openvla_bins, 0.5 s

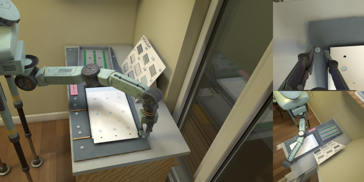R 42 215 1118, -13 77 63, -97 2 -23, 23. Base. Camera 913, 13 -77 -63

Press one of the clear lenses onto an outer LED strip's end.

127 141 138 128 128 128 55 128 128 128
